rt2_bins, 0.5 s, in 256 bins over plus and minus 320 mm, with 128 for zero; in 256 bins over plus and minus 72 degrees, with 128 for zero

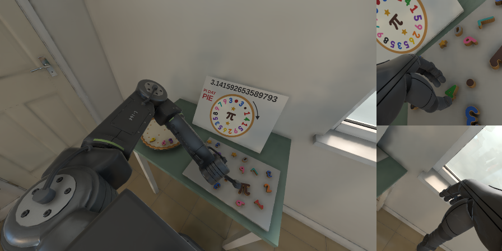R 522 -319 328, 0 0 -100, 100 0 0, 81, tips 13 -10 103, 18 89 104, 3 90 105, -11 90 102, -24 88 86. L 420 93 47, 0 0 -100, -99 -15 0, 25, tips 13 -21 105, 20 -58 105, 6 -58 106, -8 -33 55, -18 -33 50. Base. Camera 121 45 583, 59 41 -69, 57 -82 0

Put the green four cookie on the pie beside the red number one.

0 128 128 128 128 128 128 0 128 128 128 128 128 128 128 128 128 128 128 128 128 128 128 128 129 126 128 128 128 170 128 129 128 128 127 128 128 128 128 128 128 128 128 128 128 128 128 128
